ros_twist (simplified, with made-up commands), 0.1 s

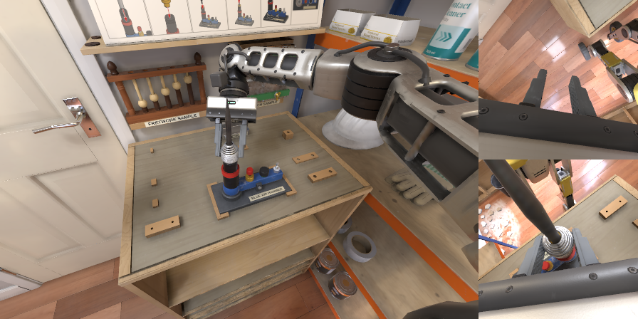R 439 -71 182, -67 22 -70, 33 94 -1, 42. L 310 308 239, 0 0 -100, -71 -70 0, 35. Base. Head -13 44. Camera 120 -20 470, 70 -16 -69, -23 -97 0

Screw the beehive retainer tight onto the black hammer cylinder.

right_twist: {linear: {x: 0.002, y: 0.000, z: -0.001}, angular: {x: 0.03, y: -0.03, z: -0.33}}
right_gripper: {position: 0.030}
left_twist: {linear: {x: 0.000, y: 0.000, z: 0.000}, angular: {x: 0.00, y: 0.00, z: 0.00}}
left_gripper: {position: 0.035}
cmd_vel: {linear: {x: 0.000, y: 0.000}, angular: {z: 0.00}}
head: {pan: 0.00, tilt: 0.00}
